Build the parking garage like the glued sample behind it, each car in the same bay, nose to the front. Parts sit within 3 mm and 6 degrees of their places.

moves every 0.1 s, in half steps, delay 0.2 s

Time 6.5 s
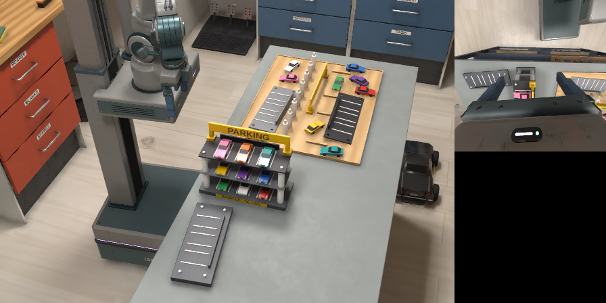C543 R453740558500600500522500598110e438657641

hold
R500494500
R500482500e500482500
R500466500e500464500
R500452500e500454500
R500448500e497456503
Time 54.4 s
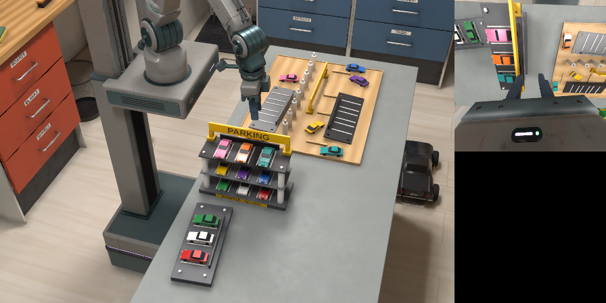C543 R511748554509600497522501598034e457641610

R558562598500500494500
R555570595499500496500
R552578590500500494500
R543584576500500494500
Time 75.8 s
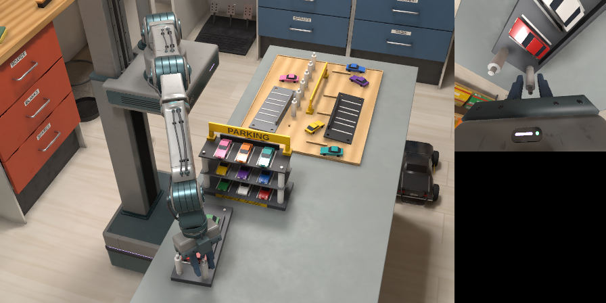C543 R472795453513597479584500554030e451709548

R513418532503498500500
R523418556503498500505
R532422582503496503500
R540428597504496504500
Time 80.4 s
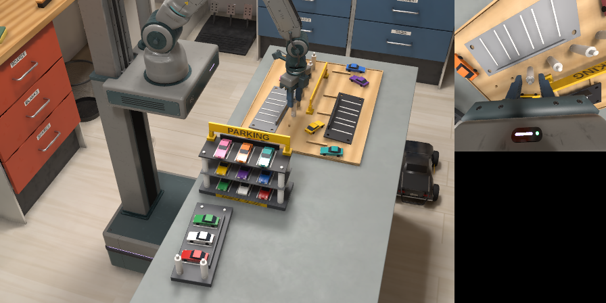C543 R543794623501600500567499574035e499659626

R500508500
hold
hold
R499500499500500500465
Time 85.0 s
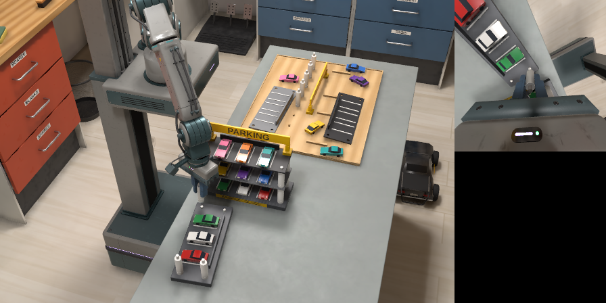C543 R468788514499600501426499567017e442665568

R500506500499500499500
R500514500499500496500
R500524500
R499528499
R500524500499500499500
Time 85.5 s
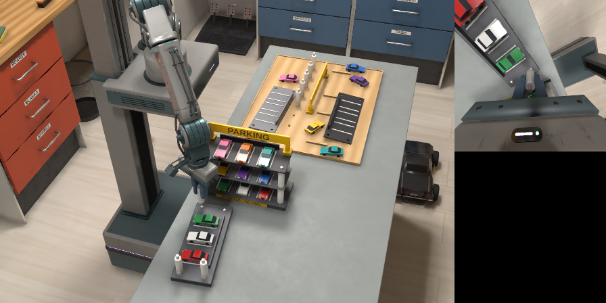C543 R468790514501600500426501568017e442666568

R500516500
R500512500
R500512500
R500510500
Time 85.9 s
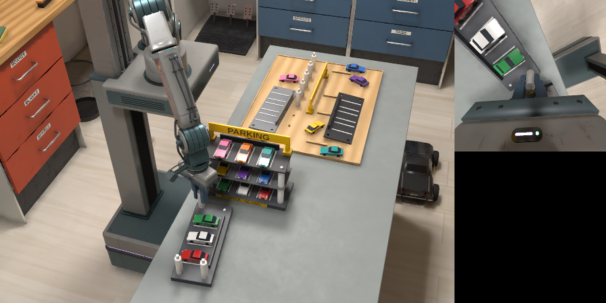C543 R467794514502600499426502568017e441669566

R500508500
R500506500
hold
hold
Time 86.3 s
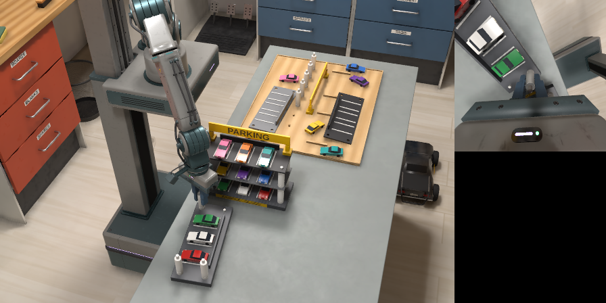C543 R468796514502600499426502568017e442670565

R500500500
hold
hold
hold
R500500500500500500515
R500500500500500500513
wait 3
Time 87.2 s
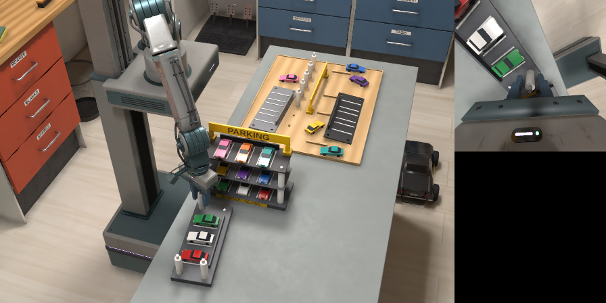C543 R468796514502600499426502568030e442670565

hold
R500484500
R501462501
R501426504
R503396508
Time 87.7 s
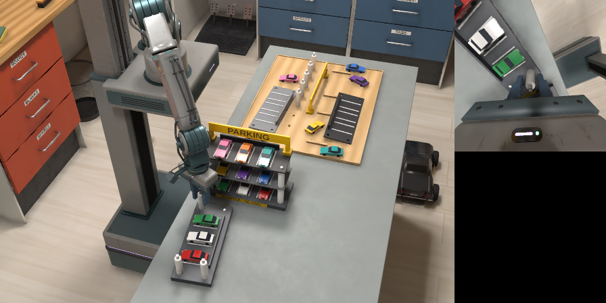C543 R468794514502600499426502568030e442669565

R510378518
R517378528503500500505
R525384538
R528394546
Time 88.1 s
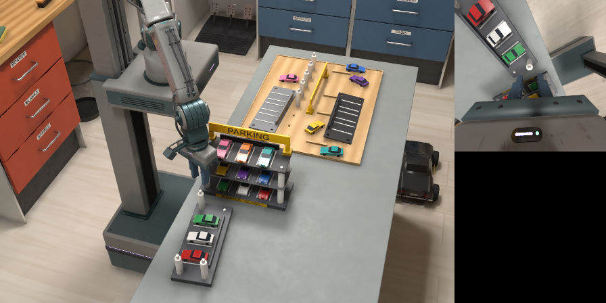C543 R469773517502600499426502567030e440658575

R539408566
R552424584
R562446597
R565466605500502500503
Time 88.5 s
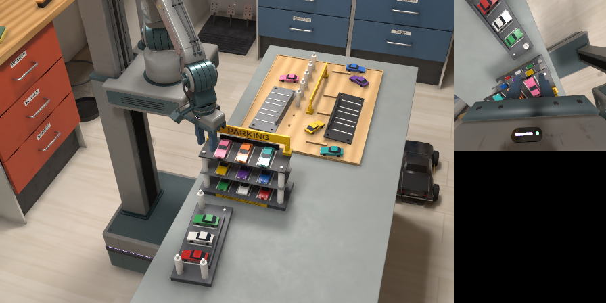C543 R476752528502600500426501567035e440647591

R567484609
R567492609501500501496
R569502609
R569508609
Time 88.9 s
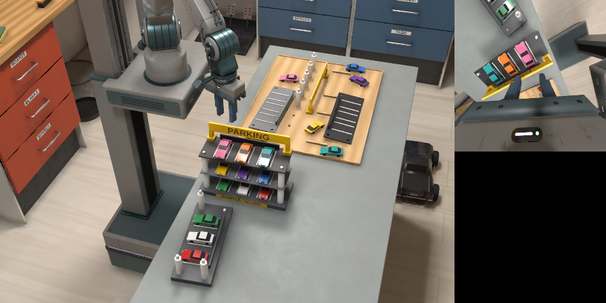C543 R490746550502600499427501568035e443639607

R567514609
R567518609
R567524609
R567526607
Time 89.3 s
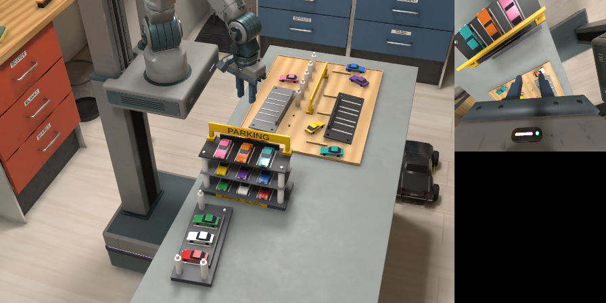C543 R504747572501600500427501568034e447637616

R567530607
R567532607500500500500
R567534607
R567534607
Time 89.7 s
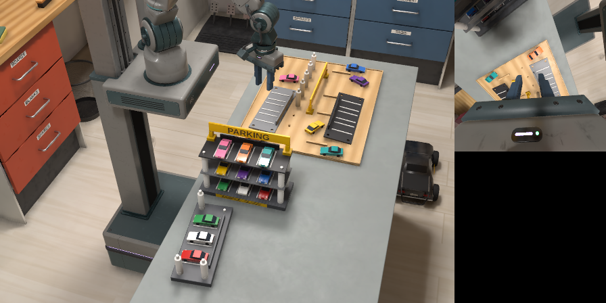C543 R518753595501600500427500568034e453638618

R565536605
R565536605e571526496
R565538605
R565538605
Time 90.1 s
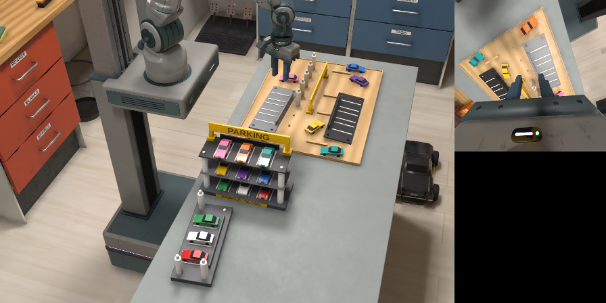C543 R532761617500600500427500568034e465641617

R564542604
R562548600
R552556584
R543560567
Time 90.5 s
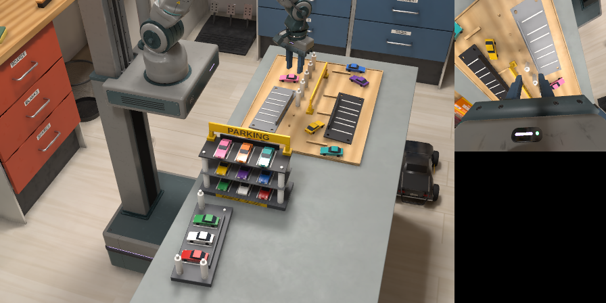C543 R545769639500600501427500568034e482648620

R526554539
R512544517
R501528504
R500514500
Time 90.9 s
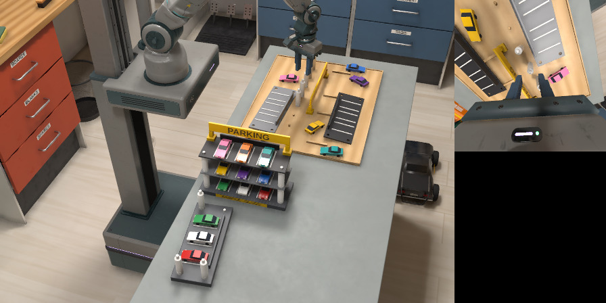C543 R553781651500600501427500568034e497658625

hold
hold
hold
hold
hold
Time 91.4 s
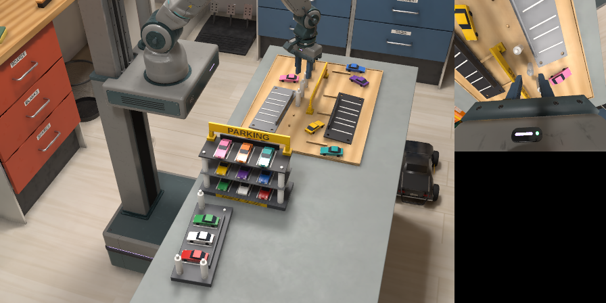C543 R553784651501600501427500568034e499660626

R500520500
R500542500
R500560500497500500500
R500562500
R499548501
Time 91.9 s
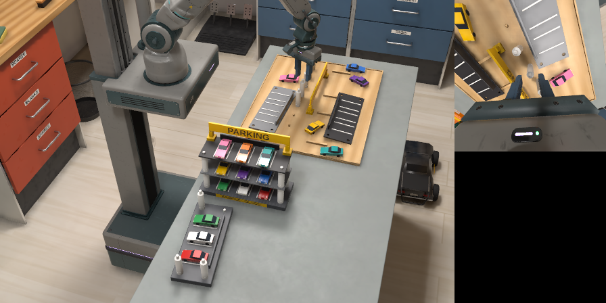C543 R553788651501600501427500568034e501662626

R500530500
R500514500
R500508500
hold
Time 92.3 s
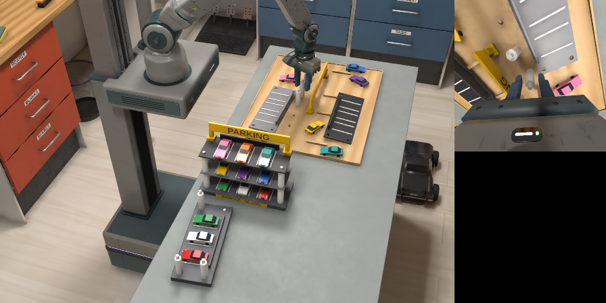C543 R553798651501600500427501568034e507667629

hold
R500500500500500500466
hold
hold
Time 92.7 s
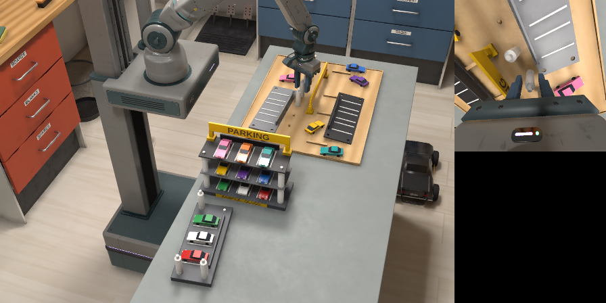C543 R553799651501600500427501568034e508668629

hold
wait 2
R499480499
R499456496
R496420487
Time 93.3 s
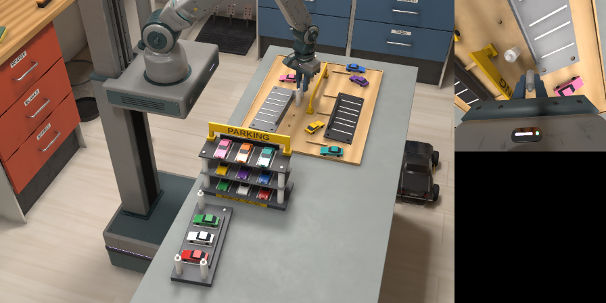C543 R553799651501600500427501568017e508668629

R488398475501498501500
R475390451501496501500
R465400427
R455416409500496500500
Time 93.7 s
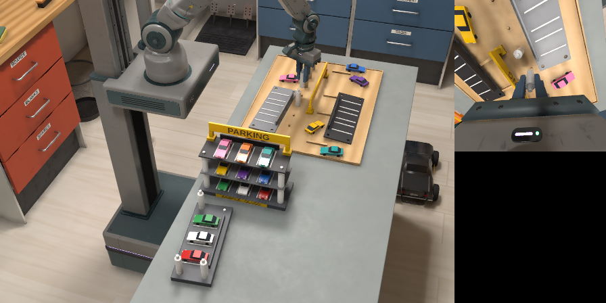C543 R552784649501600500426501568017e499659626

R450430399500494500500
R446440392500494503500
R448444390500494503500
R446446389500494500500
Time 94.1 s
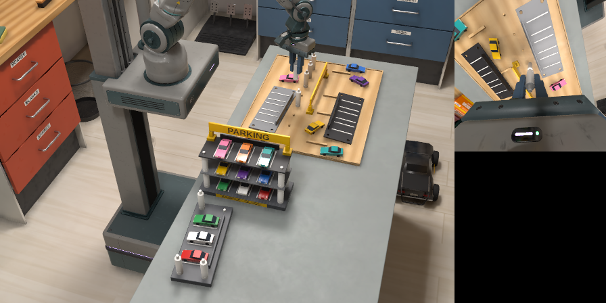C543 R543766631501600500424501565017e480647618

R446444389500494500500
R446446389500494500500
R449448389500494503500
R448450388499494501500
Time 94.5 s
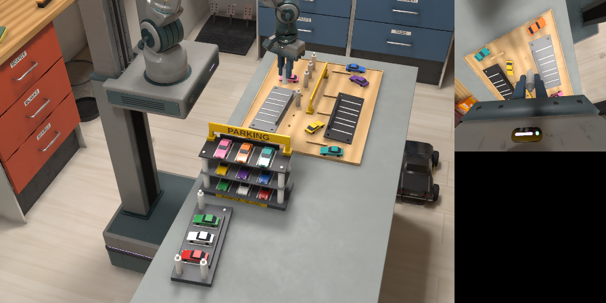C543 R532754608501600500421501562017e463641616

R446454386500494500500
R442458385500494500500e463498486
R443464383500494500500
R443472381499494501500
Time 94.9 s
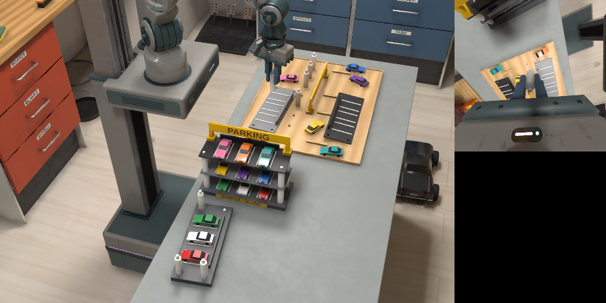C543 R521744585501600500419501558017e453638616

R445480382499494501500
R443490381499494501500
R442498379500494500500
R442508379500494500500
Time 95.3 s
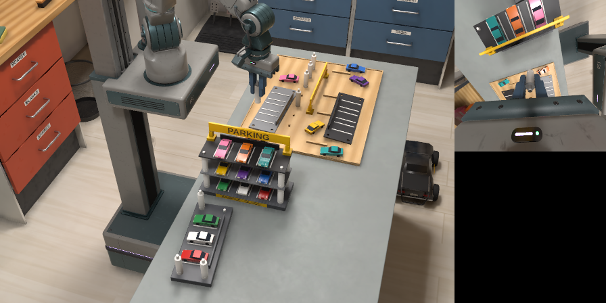C543 R509738561501600500416500554017e448639610

R442520379500494500500
R445536385499494501500
R449554392497494500500
R456578407497494500500
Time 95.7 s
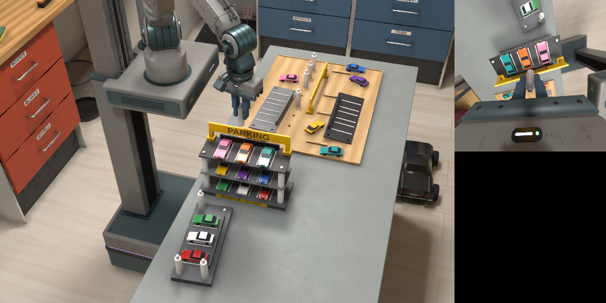C543 R497739536501600501414500550017e446644597

R464600426
R475618445500496500500e496560424
R484626462
R491626480
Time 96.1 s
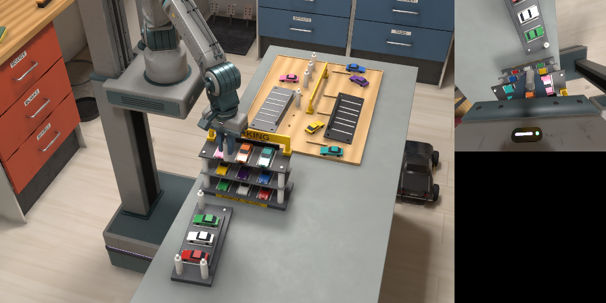C543 R487754516500600500412500547017e444654581

R498618493
R501590499
R500560500
R501530501
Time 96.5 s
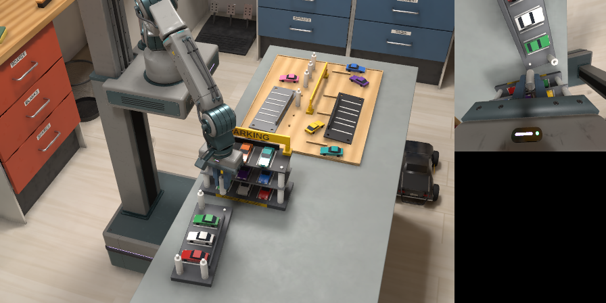C543 R484779510500600501411500546017e445667568

R503514503
R501504501
hold
hold
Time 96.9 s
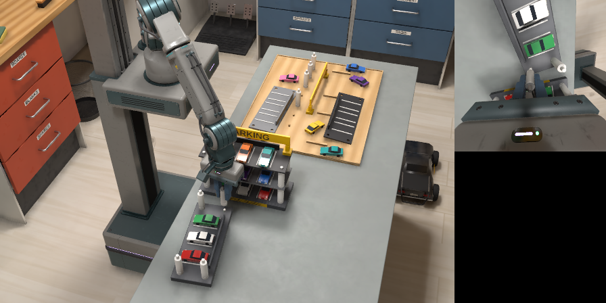C543 R484788510500600500411500546017e447671564

hold
hold
R500506503
R500514503497500500500
R500524503
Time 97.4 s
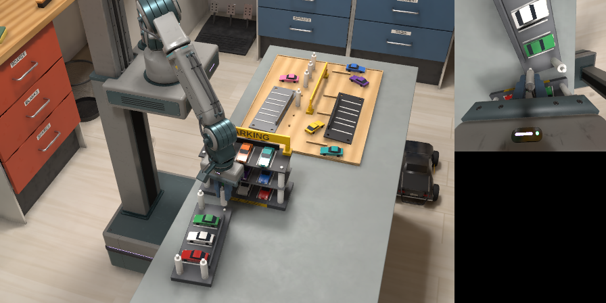C543 R484788510500600500411500546017e447671564

R500526500
R497522500
R499514499
R500512500
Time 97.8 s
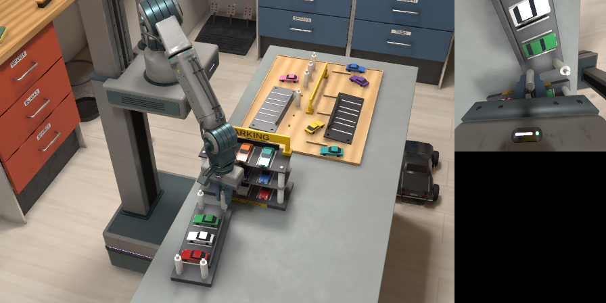C543 R484793511500600499411501546017e448673563

R501512501
R500512500
R500510500
hold
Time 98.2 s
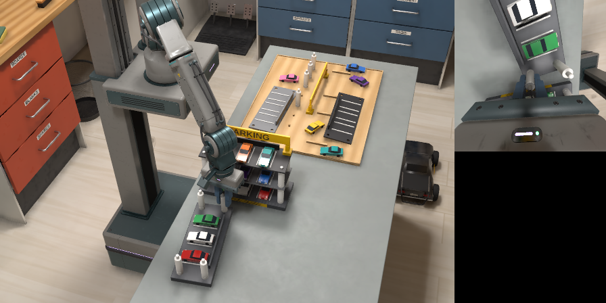C543 R484796511500600499411501546017e448674562

R500502500
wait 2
R500502500500500500514
R500502500500500500513
hold
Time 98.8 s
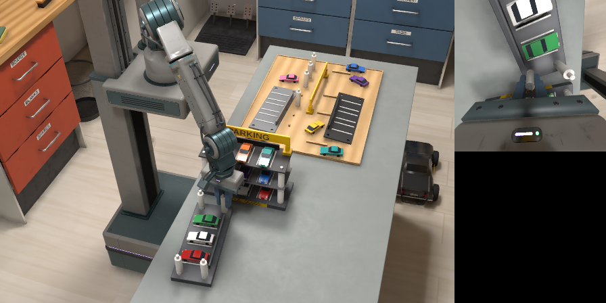C543 R484796511500600499411501546017e448675562

hold
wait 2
R500482500
R500458500
R501424504
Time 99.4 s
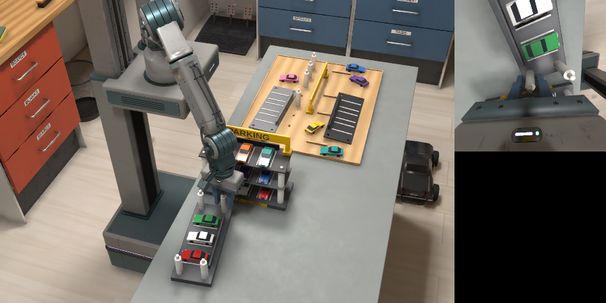C543 R484797511500600499411501546030e448675562

R503396508
R504378515
R509376525501500499495
R515380537
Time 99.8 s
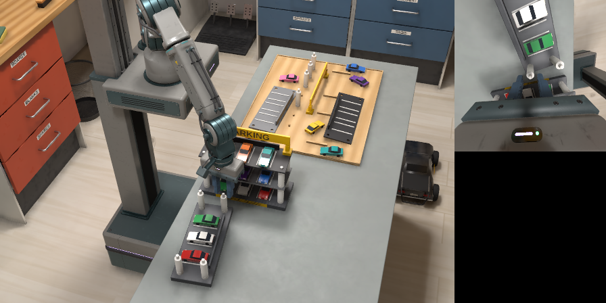C543 R484783511501600499411501546030e446667568

R520386545501498501495
R531402566501498501500
R538420587
R545448605501498499500
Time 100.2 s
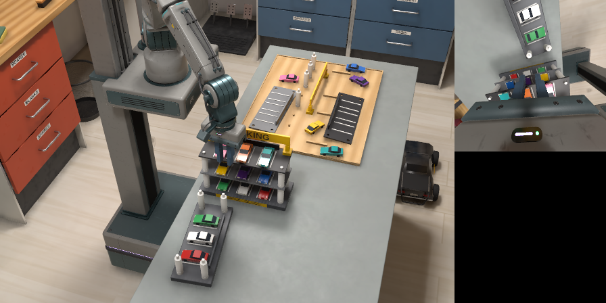C543 R487757518501600499411501546020e444654581

R548474614
R551498617
R551512617501498501500
R551524617
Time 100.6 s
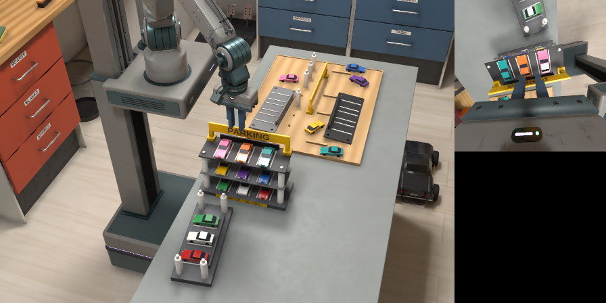C543 R496746539501600499410502545020e445644597

R550532615501496499500
R548540614
R547544612
R548548611500498500500
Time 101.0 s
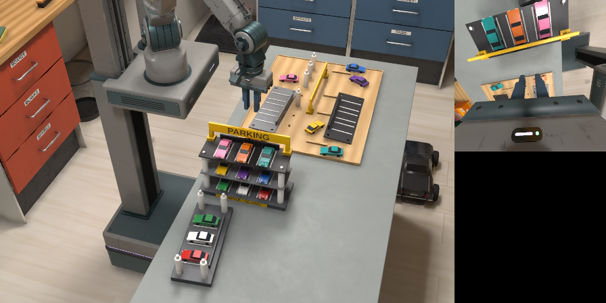C543 R507750563501600499410501543020e449640607

R548550608
R547554607501496499500
R547556607
R547556607
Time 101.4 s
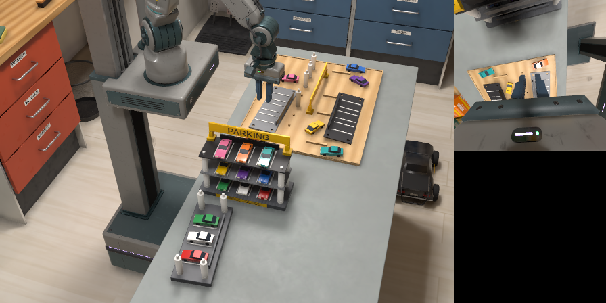C543 R517760586501600499409502542020e457641610

R547558607500498500500
R544562604
R542566600501498499500
R537572586501498499500
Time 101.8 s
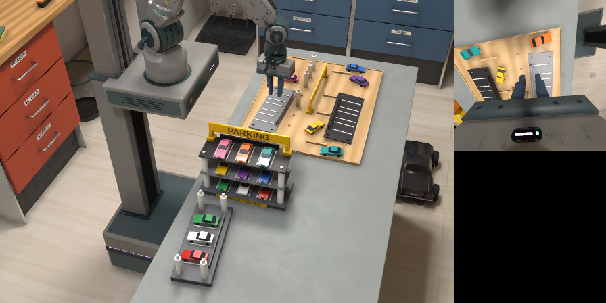C543 R527772608502600500409501540020e470645611

R531574569
R518564542
R509546520
R501526504
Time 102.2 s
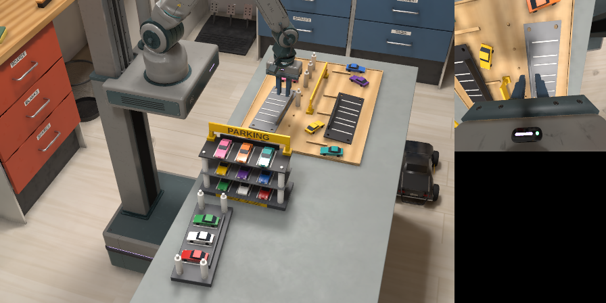C543 R535786626502600500408501539020e488653616

R500512500
R500504500
hold
hold
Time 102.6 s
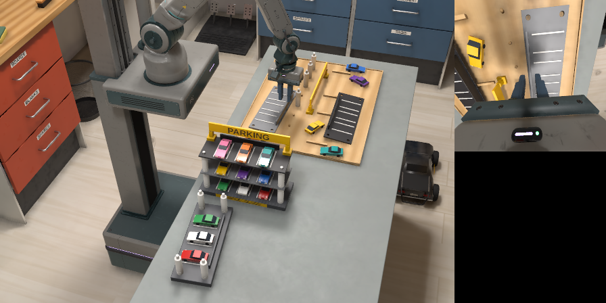C543 R536793629502600501408501539020e494657617

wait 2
R500514497
R500530497499500501500
R500540500
R501542501
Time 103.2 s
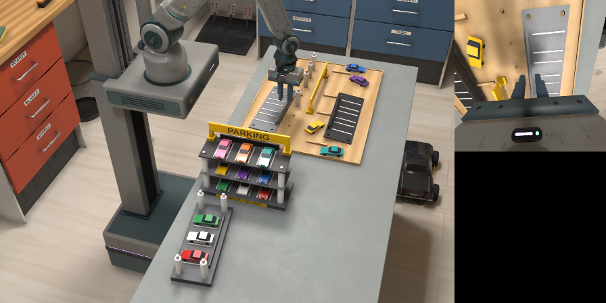C543 R536795628502600501408502539020e496659618

R500532500
R499520499
R500510500
R499506501
